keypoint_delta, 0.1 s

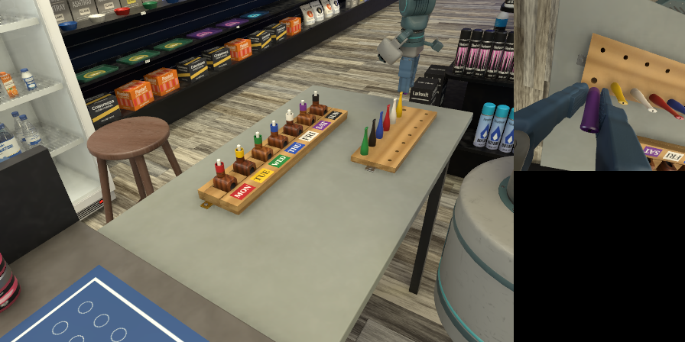R 420 464 1118, -1 100 0, -60 -1 -80, 20. Base. Camera 559, -4 55 84, 100 8 0

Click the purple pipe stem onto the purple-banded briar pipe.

R475452495488499484511499515 B500500500
